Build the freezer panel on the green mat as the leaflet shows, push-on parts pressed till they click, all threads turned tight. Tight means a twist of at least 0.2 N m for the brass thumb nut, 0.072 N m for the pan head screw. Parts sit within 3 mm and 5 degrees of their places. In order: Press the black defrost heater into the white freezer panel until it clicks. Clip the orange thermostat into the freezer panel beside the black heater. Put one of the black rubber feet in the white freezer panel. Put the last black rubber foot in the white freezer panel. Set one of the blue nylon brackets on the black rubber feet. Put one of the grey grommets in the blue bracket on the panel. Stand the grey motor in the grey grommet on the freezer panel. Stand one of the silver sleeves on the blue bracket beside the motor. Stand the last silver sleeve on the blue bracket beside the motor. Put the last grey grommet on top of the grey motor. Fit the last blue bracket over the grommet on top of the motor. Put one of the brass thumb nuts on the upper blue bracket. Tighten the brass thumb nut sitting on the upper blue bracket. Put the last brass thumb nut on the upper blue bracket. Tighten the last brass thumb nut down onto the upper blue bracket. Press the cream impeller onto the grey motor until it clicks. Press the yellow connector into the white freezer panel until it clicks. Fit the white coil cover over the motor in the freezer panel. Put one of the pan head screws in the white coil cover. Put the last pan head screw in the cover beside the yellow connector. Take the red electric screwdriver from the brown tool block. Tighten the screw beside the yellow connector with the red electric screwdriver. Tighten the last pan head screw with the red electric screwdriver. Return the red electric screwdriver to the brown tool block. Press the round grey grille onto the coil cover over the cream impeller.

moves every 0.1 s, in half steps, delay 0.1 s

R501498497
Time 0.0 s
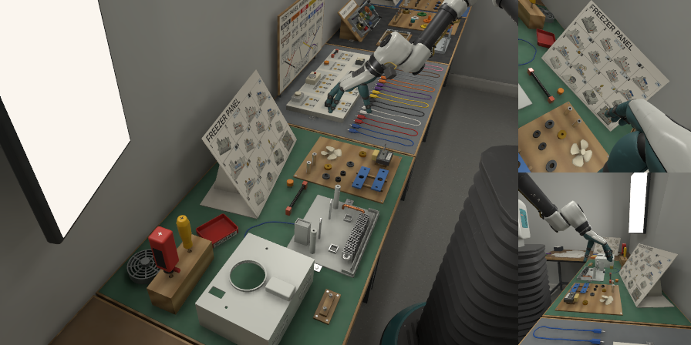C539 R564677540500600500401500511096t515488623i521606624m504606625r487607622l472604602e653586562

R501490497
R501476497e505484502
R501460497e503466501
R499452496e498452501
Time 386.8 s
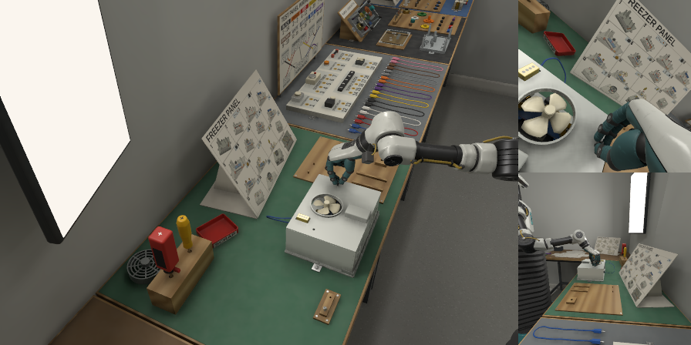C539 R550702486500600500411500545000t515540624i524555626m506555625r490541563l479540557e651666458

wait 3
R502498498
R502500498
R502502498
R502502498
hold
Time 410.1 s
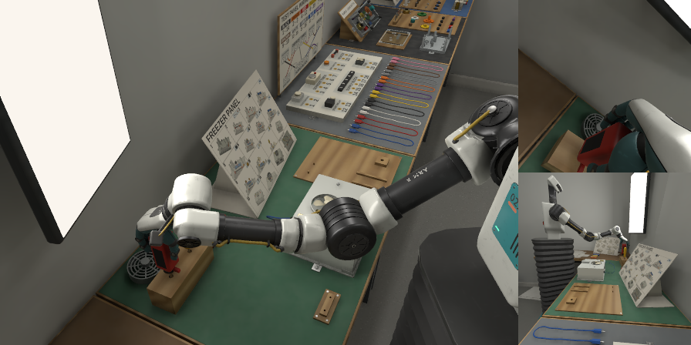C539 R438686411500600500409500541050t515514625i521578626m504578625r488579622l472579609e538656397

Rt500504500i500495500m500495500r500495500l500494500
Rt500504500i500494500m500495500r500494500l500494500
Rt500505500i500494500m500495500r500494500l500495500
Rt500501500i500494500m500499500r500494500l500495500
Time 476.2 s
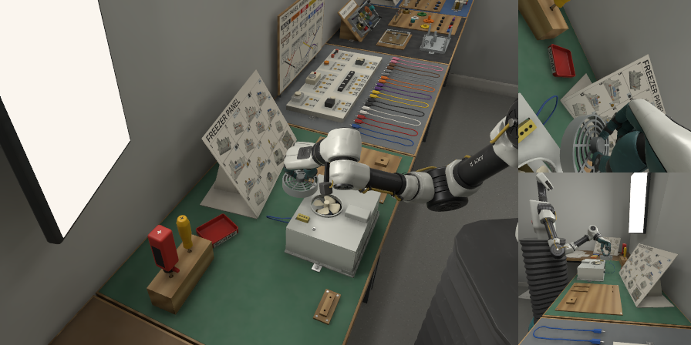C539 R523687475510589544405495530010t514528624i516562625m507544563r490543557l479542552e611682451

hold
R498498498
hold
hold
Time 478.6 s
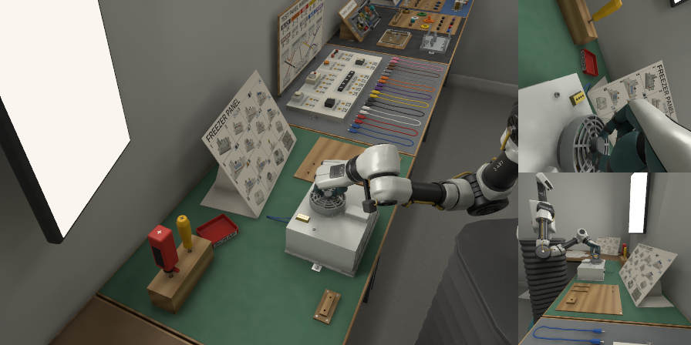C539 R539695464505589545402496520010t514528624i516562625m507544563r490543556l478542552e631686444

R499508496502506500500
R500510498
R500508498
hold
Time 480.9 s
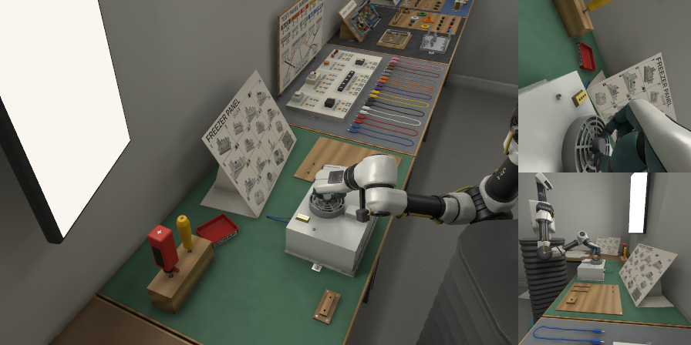C539 R539698464506588547403494524010t511529624i515561625m507545563r490543556l478542551e631687440

hold
hold
Rt503518495
Rt503518495i502485495
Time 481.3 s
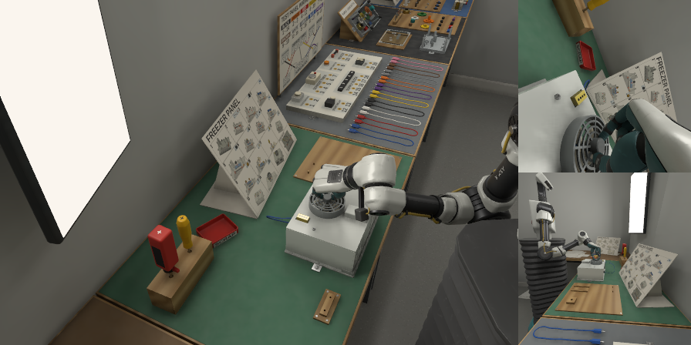C539 R539698464507588547403495524010t513528624i516560625m507545563r490543556l478542551e631687440

hold
R500500498498498498500
R500496498
R500492498
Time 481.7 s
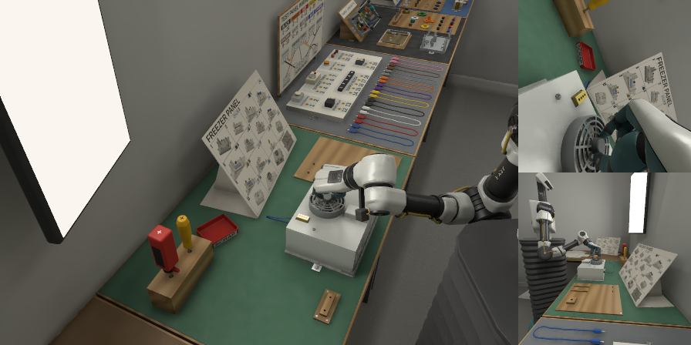C539 R539698464507589546403495524010t512529624i515561625m507545563r490543556l478542551e631687441

Rt503516496i503485495
Rt501510497i501490497m500500499
Rt501511497i502490497
Rt501513496i502488496
Rt501512497i502489497
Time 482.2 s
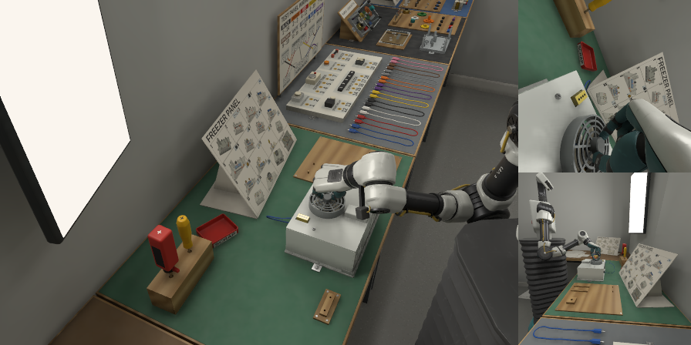C539 R539697464507589546403496524011t513528624i516562626m507545562r490543556l478542551e631687441

Rt500505499i500495499
Rt500499500i499501500
Rt500497500i499503500
Rt500495500i499505500
Rt501491500i500511500m500498503r500499502l500499503
Rt501494500i500509500m500499507r500498506
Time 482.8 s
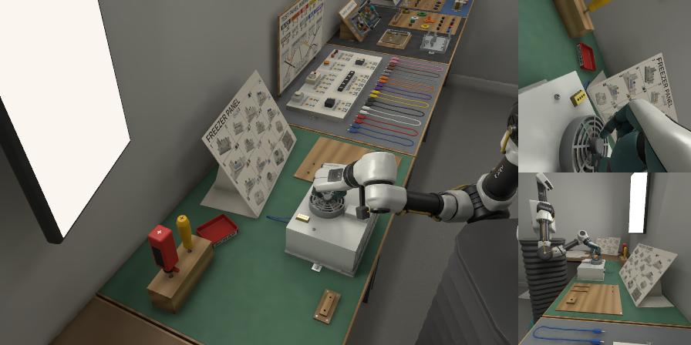C539 R539697464507589546403495524018t513523624i515567626m507545563r490543556l478542551e631687441

Rt501497500m499500507r500499505l501498506
Rt501500500m500500506r500499503l501499503
Rm500500505r500500502
Rm500499505r500500502l501499503
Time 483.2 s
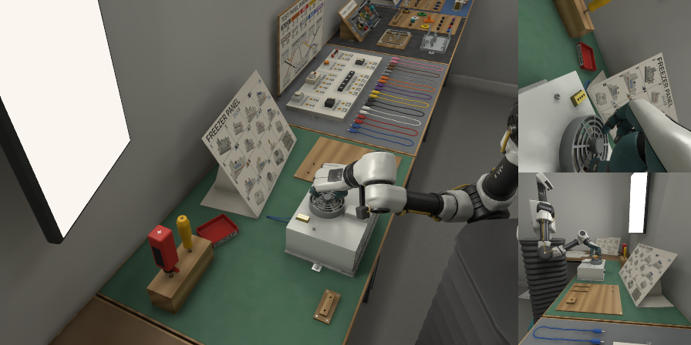C539 R539697464507589546403495524024t515520624i515573626m507544571r490541562l478540556e631687441

Rr500500502
Rr500500502
Rr500500502l500500502
hold
Rr500499501
Rt500494500i499506500r500499501
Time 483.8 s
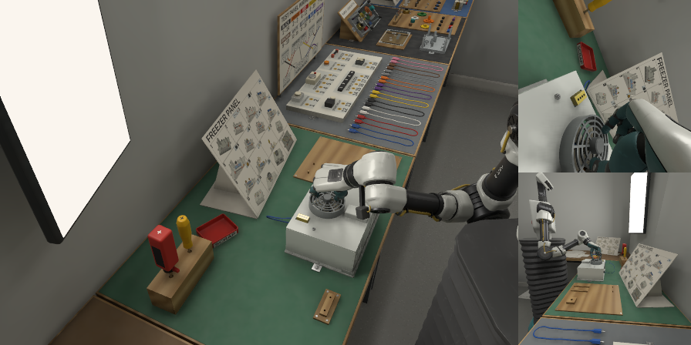C539 R539697464507589546403495524024t515520624i515574626m506543574r490541565l479539560e631687441

hold
Ri500505500
hold
hold
hold
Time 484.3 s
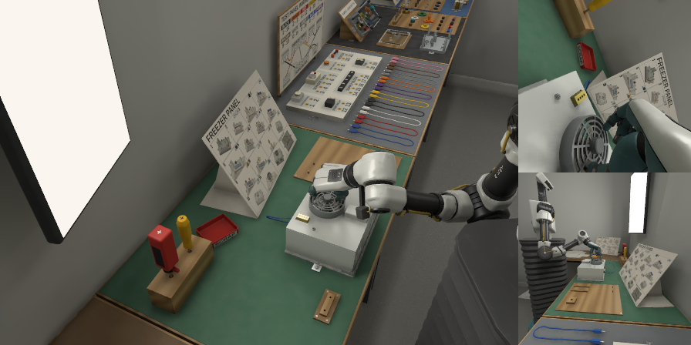C539 R539697464507589546403495524032t515514624i515580626m506543574r490540566l479539560e631687441

R499490496
R499472496
R496450493
R493432487
R490424480
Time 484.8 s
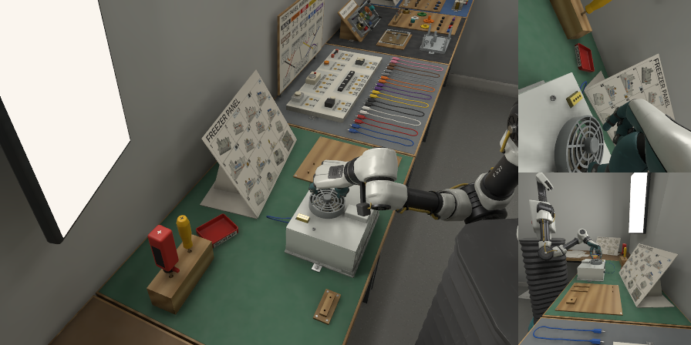C539 R539691464507589546403495524033t515514624i515580626m506543574r490540566l479539560e626687442

R486422472
R486424470
R486430472
R490444480
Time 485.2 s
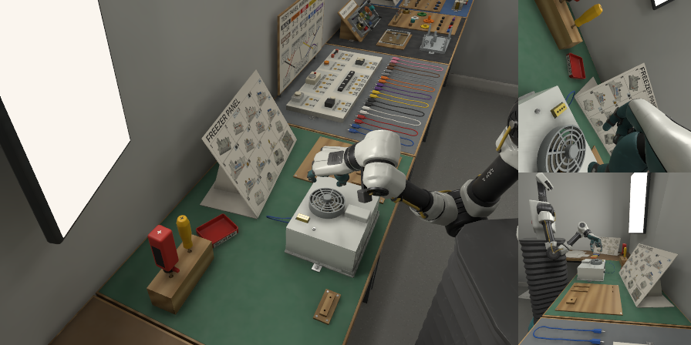C539 R536677459507589546403495523033t515514624i515580626m506543574r490540566l479539560e611688432

R493468487
hold
R502498498
hold
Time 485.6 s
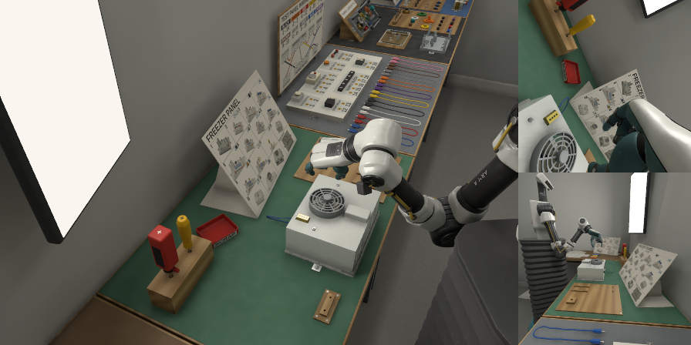C539 R535672457507589546403496524033t515514624i515580626m506543574r490540566l479539560e606688429

hold
hold
hold
hold
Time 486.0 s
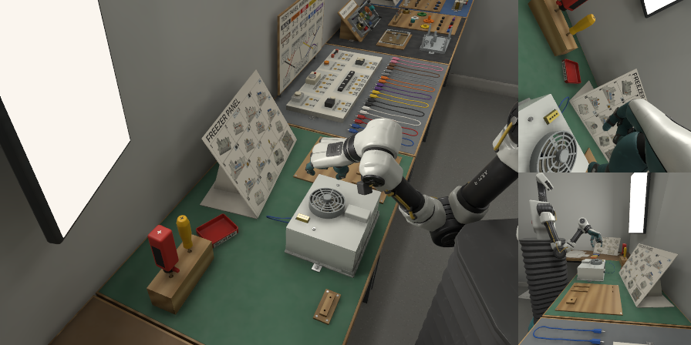C539 R535672457507589546403496524033t515514624i515580626m506543574r490540566l479539560e606688429

hold
hold
hold
hold
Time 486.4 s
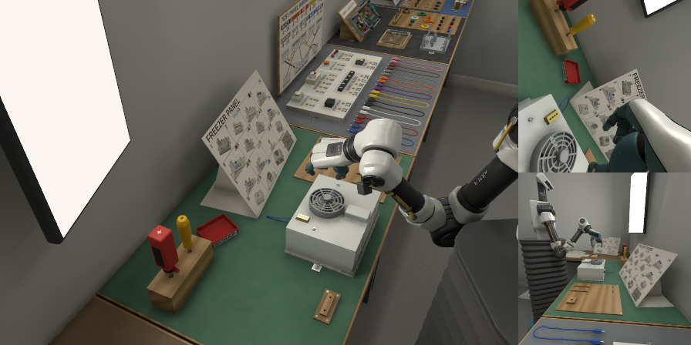C539 R535672457507589546403496524033t515514624i515580626m506543574r490540566l479539560e606688429

hold
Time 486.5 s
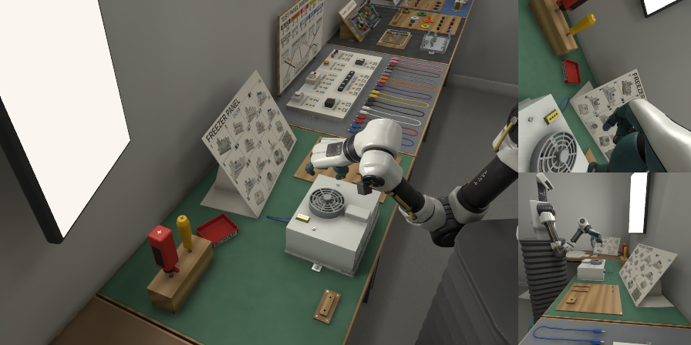C539 R535672457507589546403496524033t515514624i515580626m506543574r490540566l479539560e606688429

hold
hold
hold
hold
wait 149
done
